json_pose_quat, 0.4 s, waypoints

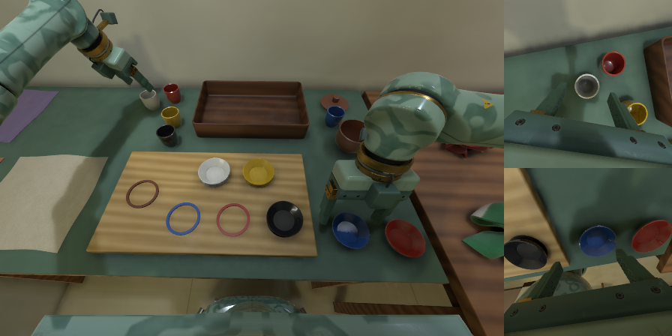R 321 -189 77, -30 2 -96, 0 -100 -1, 93. L 728 342 97, 34 -16 -93, -43 -90 0, 72. Base. Head 0 56. Camera 192 0 438, 56 0 -83, 0 -100 0
{"right": {"position": [0.321, -0.189, 0.077], "rotation": [0.008, -0.989, 0.001, 0.149], "gripper": 0.093}, "left": {"position": [0.728, 0.342, 0.097], "rotation": [0.041, 0.956, -0.219, 0.188], "gripper": 0.072}, "base": [0.000, 0.000, 0.000], "head": [0.000, 0.978]}

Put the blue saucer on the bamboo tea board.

{"right": {"position": [0.319, -0.212, 0.065], "rotation": [0.004, -0.984, 0.002, 0.178]}}
